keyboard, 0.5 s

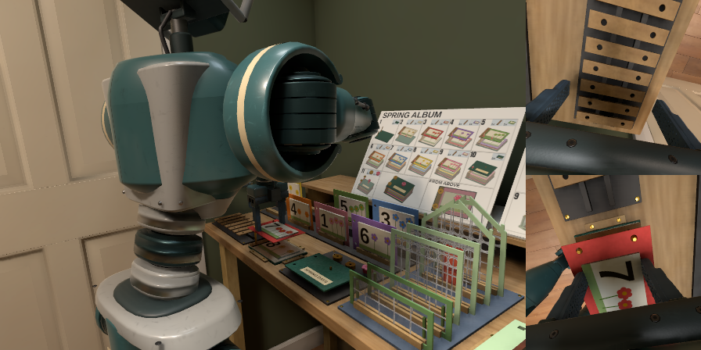R -4 338 939, 0 100 1, 86 -1 51, 71. L -121 346 1144, 0 100 0, -86 0 -50, 110. Base. Camera 409, -2 20 98, 100 7 0

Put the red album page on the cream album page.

R> a1 f40 s1 x10
